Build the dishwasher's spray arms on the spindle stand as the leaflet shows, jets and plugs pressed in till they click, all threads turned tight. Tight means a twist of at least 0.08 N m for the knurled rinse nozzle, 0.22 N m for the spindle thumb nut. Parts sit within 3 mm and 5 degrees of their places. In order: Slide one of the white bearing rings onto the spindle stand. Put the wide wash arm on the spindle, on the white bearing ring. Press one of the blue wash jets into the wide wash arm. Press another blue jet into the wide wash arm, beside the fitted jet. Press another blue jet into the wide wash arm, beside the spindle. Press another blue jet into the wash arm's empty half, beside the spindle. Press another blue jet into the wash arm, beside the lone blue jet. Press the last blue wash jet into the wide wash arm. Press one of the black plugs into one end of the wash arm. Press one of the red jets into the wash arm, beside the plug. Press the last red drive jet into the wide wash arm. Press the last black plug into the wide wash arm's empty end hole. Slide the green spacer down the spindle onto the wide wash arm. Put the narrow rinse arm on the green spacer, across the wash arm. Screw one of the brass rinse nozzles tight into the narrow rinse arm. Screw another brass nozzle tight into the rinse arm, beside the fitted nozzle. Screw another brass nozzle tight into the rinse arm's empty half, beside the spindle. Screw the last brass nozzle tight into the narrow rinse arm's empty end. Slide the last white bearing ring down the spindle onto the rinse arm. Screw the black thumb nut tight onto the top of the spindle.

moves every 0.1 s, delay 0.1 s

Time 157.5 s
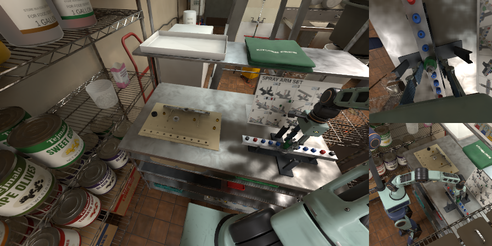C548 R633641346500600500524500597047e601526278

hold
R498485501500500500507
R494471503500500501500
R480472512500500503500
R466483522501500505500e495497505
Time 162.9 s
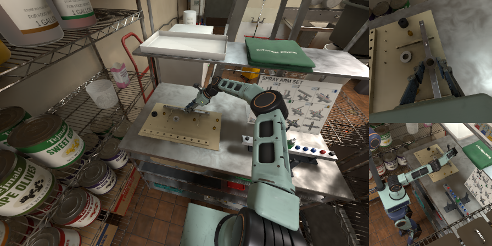C548 R506656426440579514524500597039e569572336

R504471497500501500500
R516466490500506500500
R529472480500511500500
R540481474500514500500
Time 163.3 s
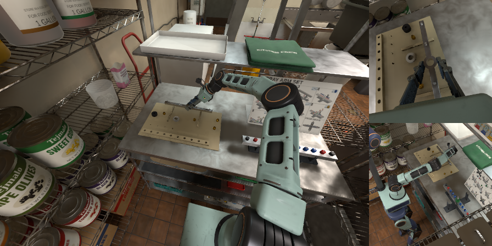C548 R511646423442579519530500595039e573563332

R544488470500516500500
R543493470499516501500
R544493470499516501500
R544493470499516500500
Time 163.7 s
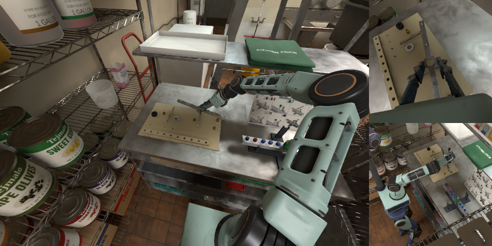C548 R530641410448578533553500585039e588545315

R544493470499516500500
R544493470499516500500
R544493470499516500500
R543493471499516500500
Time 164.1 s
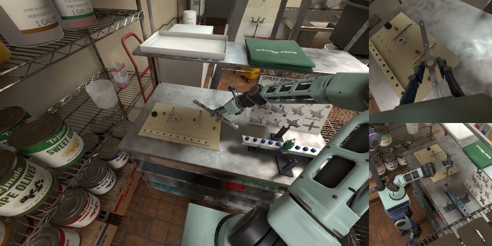C548 R549637397458578546573500568039e595533298

R544492471499516500500
R543491471499516500500
R543491471499516500500
R543491470500516500500
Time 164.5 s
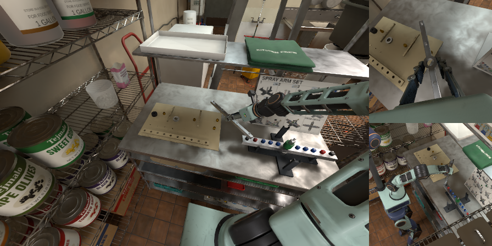C548 R568634384471579554588500547039e597523281

R544490470500516500500
R544490471500516500500
R544490471499516500500
R544490471499516500500
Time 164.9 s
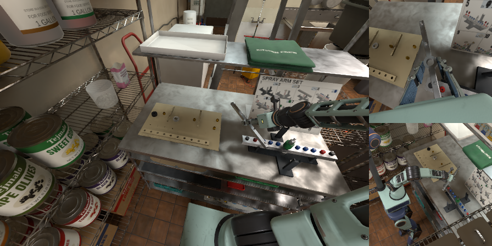C548 R588630371485579560597500524039e595516265

R543490470500517500500
R543490470500517500500
R543490470500516500500
R543490472500516500500
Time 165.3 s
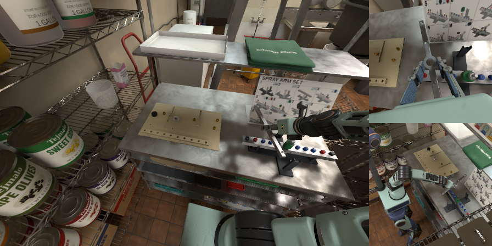C548 R607625358501579562600500498039e590511253

R540492473500515500500
R530496480500511499500
R519499487500507499500
R509500494500504500500
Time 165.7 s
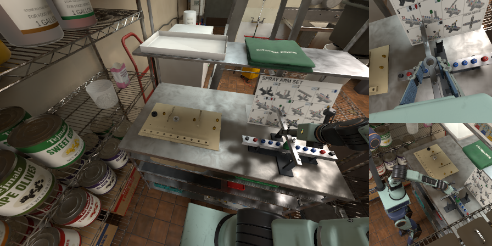C548 R622622347513579560598500479039e585509246

hold
hold
hold
hold
hold
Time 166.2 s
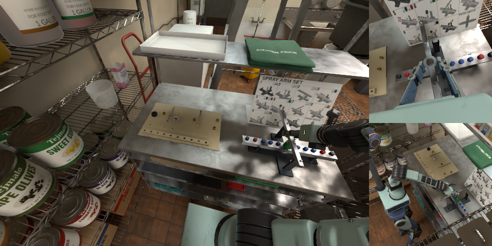C548 R624623346514579560597500477039e585508246

hold
R510499496
R520501492500500499500
R520507492
R514514494
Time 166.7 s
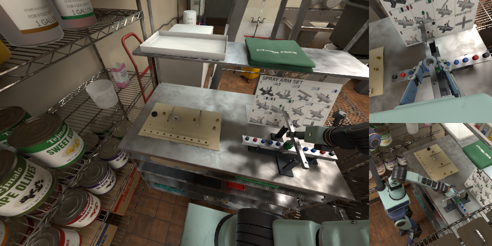C548 R629623344514579560597500477039e586510245

R507515497
R503512499
R500509500
R499508500
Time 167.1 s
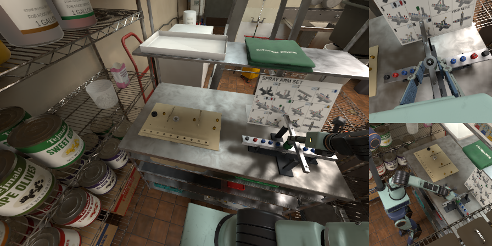C548 R632629343515579560597500477039e592514244

hold
hold
R500499499
hold
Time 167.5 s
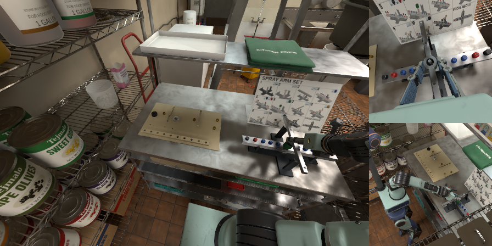C548 R632631343515579560597499477039e594515245

hold
hold
R500504499
R500508499
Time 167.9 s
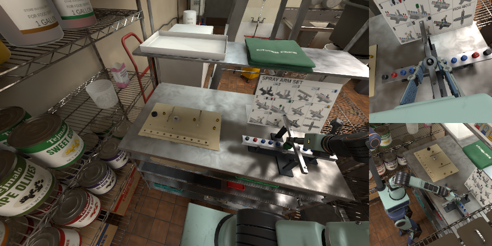C548 R632631343515579560597499477039e594515244

R500509499
R500508499
hold
hold
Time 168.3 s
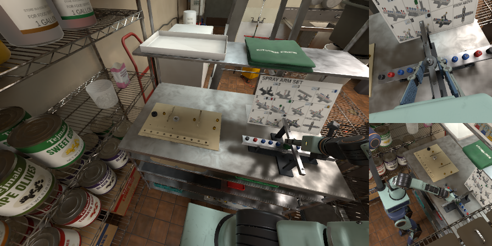C548 R632635343515578560597500477039e597517245

hold
R500501499
R500502499
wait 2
R500502500499500500510
hold
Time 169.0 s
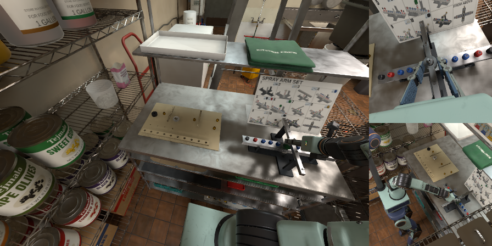C548 R632635343515578560597500477039e597517245

R500502500
hold
hold
hold
R500486500500500500496
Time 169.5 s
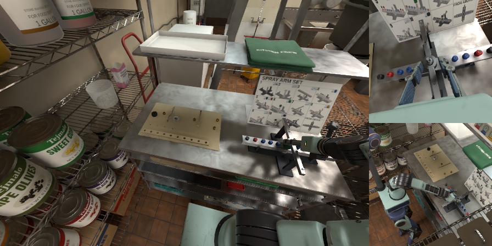C548 R632636343515579560597499477049e597517246

R498473501500499500500
R489466505498495500500
R479468512495489501500
R468484518493483501500
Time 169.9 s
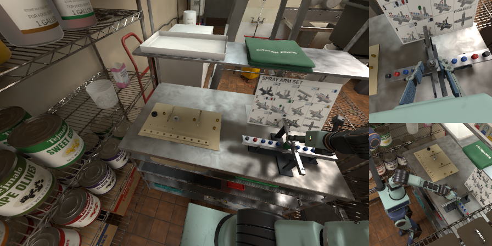C548 R630626344513580559598499480045e590512245

R459502522491479501500
R455512524490477500500
R455515524490476499500
R457515523491477499500
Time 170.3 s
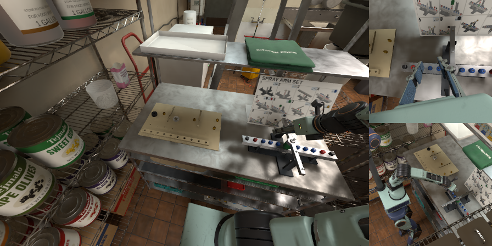C548 R613624353496587549599499510045e587510255

R457515523491477498500
R457515522491477496500
R456515523491477495500
R456515523492477495500
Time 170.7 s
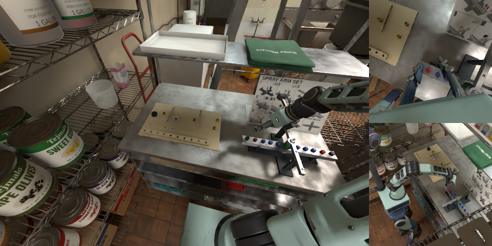C548 R594631363484593532590500544045e589514271

R457515522493478494500
R457514522493478493500
R456514523493477493500
R457515523494477492500
